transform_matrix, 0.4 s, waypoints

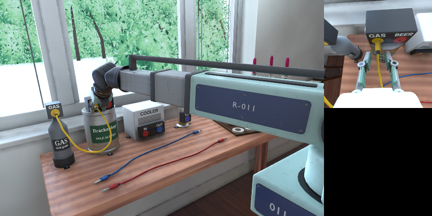R 281 -785 1016, 1 -73 -69, -100 -1 -1, 36. Base. Camera 502 115 1269, -49 -82 -29, -85 52 -5
matrix: 0.002 -1.000 0.013 0.281 -0.686 -0.011 -0.728 -0.785 0.728 -0.007 -0.686 1.016; gripper: 0.036
base: 0.000 0.000 0.000

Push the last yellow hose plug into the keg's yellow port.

matrix: -0.100 -0.990 -0.101 0.231 -0.672 0.142 -0.727 -0.761 0.734 -0.005 -0.680 1.031
